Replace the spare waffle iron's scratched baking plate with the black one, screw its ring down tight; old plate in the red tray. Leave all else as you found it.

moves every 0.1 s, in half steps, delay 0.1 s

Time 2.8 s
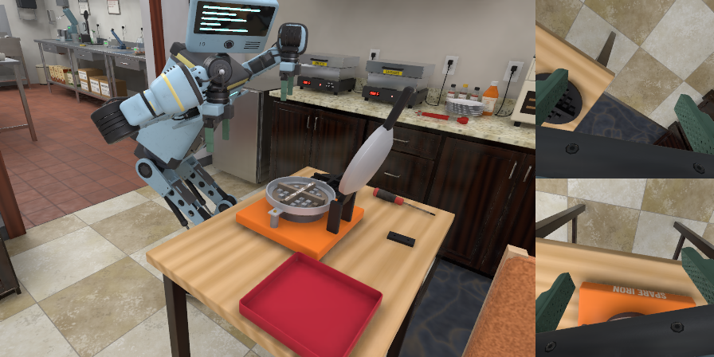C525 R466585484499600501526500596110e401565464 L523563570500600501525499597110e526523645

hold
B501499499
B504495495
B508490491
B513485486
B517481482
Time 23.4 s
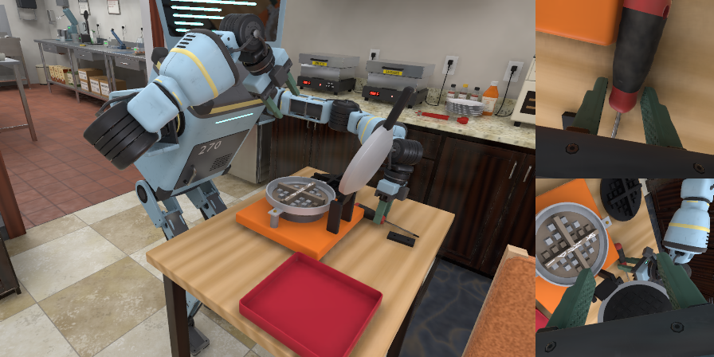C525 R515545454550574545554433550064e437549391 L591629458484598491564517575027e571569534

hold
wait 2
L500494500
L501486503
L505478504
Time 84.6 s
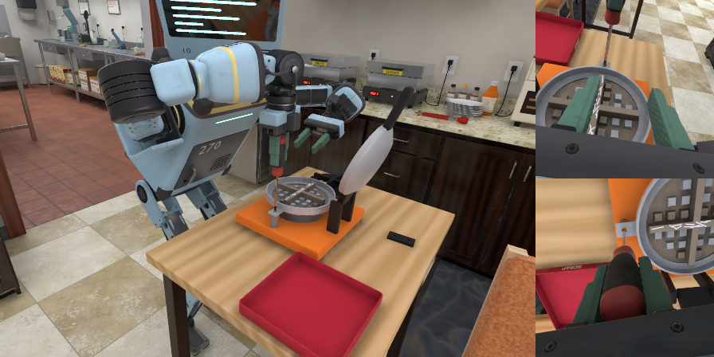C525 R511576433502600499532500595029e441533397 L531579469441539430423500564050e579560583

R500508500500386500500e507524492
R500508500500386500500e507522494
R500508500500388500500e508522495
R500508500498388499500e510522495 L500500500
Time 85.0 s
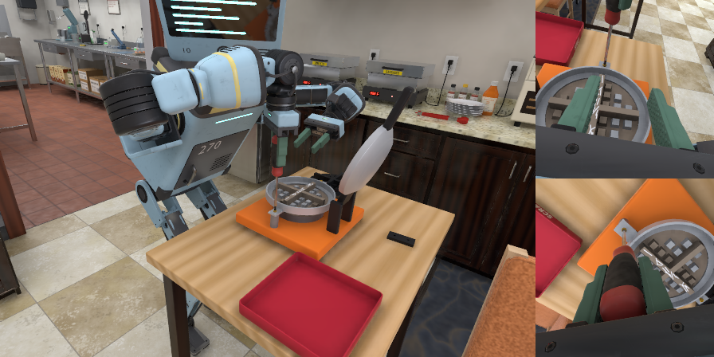C525 R510576433502600501459500591029e442536396 L531579469441539430423500564050e579560583

R500508500498386499500e510522495
R502508501498386499500e510524495
R502508501499386502500e513520499
R500508500500386500500e513522499
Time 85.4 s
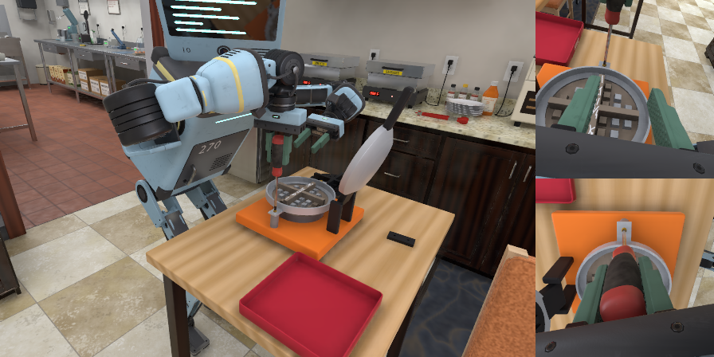C525 R510576433500600502402500520029e445541396 L530579469441539430423500564050e579560583

R500508500500386500500e506520496
R500508500500386500500
R501506498500386500500
R501504498500386500500
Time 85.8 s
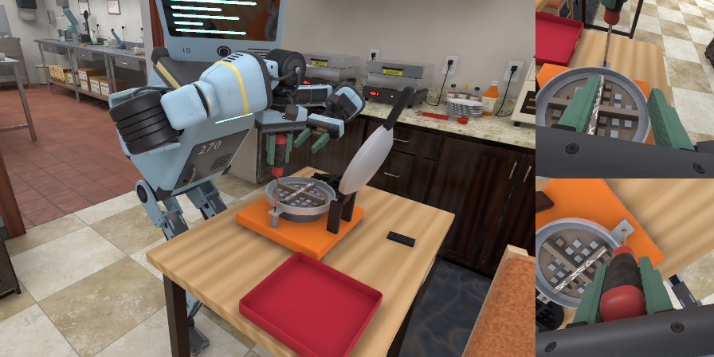C525 R510576433499600501420500440029e447545395 L531579469441539430423500564050e579559583

R503500499500394500500e509516499
R502496501500432500500
R500492500500484500500
R499492502501546498500
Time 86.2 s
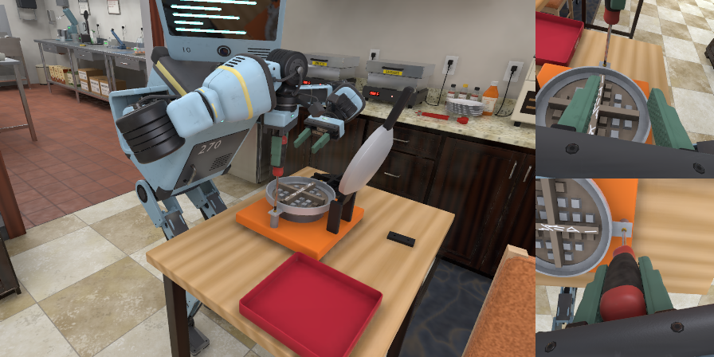C525 R511575433498600501469500405029e449547395 L531579469441539430423500564050e579559583

R499494502501594498500
R500496500500614500500
R500498500502618501500
R500500500502618501500e490480503
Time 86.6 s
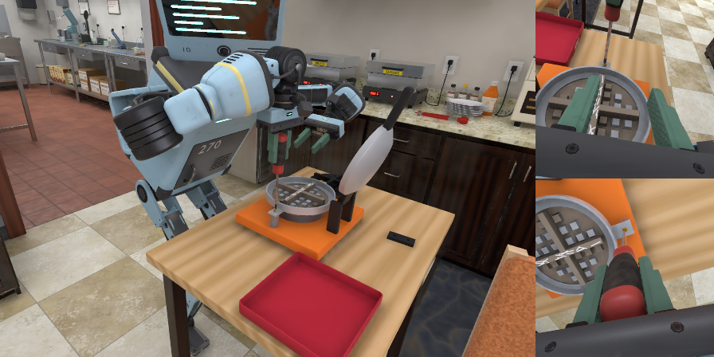C525 R510574433499600501416500446029e447545395 L531579469441539430423500564050e579559583

R500500500500618500500
R500498500500618500500
R499498502502618501500e489480502
R500500500502618501500
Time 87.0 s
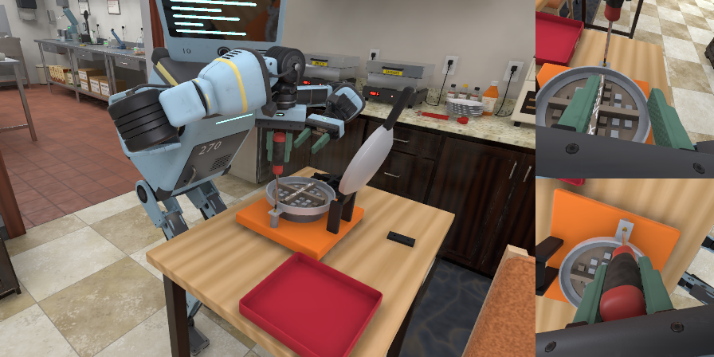C525 R510574433501600501405500532029e445541396 L531579469441539430423500564050e579560583

R503500499500618500500e490476505
R502500501500618500500
R500498500502618501500
R501500498503618499500e490478505
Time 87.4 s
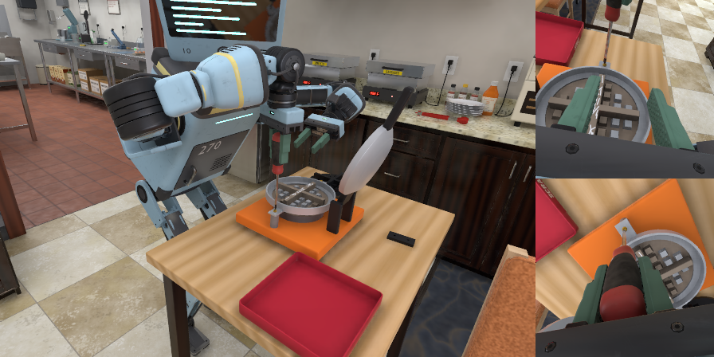C525 R511574433501600500455500590029e443537396 L531579469441539430423500564050e579560583

R501500498501618498500
R500498500500618500500e493476508
R500500500502618501500
R501500498502618501500e492474510
